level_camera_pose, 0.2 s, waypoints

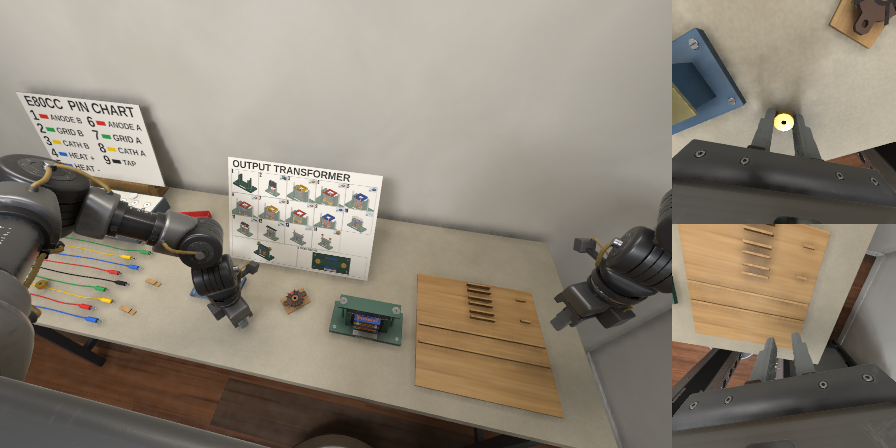R 443 548 239, 0 100 0, 98 0 22, 22. L -246 723 323, 0 100 0, 68 0 -74, 25. Base. Camera 739, 0 74 67, 100 0 0
R611637310500600500598500522022 L439681331500600500568500426025 B500500500

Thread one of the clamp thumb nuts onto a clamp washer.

L450669330500600500568500427009 B501500500
